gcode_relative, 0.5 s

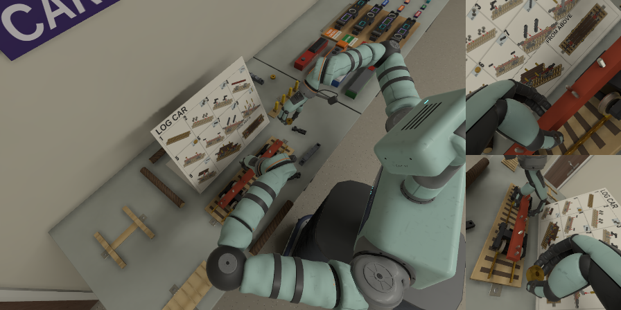R 436 -188 988, 0 0 -100, 64 76 0, 16, tips 13 25 105, 19 55 105, 6 52 105. L 476 23 918, 3 -1 -100, -97 23 -3, 34, tips 13 -16 105, 20 -62 106, 5 -62 105. Base. Camera 321 376 1711, 27 -42 -87, -88 -48 -4

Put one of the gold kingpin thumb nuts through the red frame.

T1 G91 G1 X10.0 Y46.2 Z4.5 A0.1 B0.2 C-4.7 S1.6
T2 G91 G1 X1.4 Y12.1 Z26.5 A0.1 B0.0 C-3.0 S33.6
